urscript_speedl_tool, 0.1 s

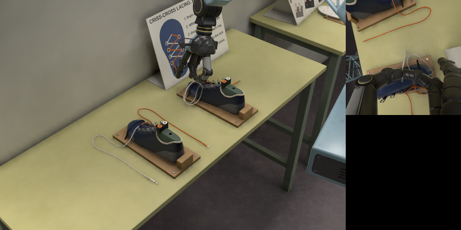R 76 982 1406, -13 93 -36, -47 26 84, 0, tips 0 -12 158, 30 95 176, 0 7 161, -30 95 176. Base. Camera 1087, -1 63 77, 100 2 0

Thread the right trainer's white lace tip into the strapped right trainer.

speedl(in_tool([0.000, 0.000, 0.000, 0.00, 0.00, 0.00]), a=5)
rq_move(255)
set_thumb([0.000, -0.030, 0.030])
set_index([0.000, -0.020, 0.001])
set_middle([0.000, 0.050, 0.050])
set_ring([0.000, -0.023, 0.001])
set_base([0.000, 0.000, 0.00])
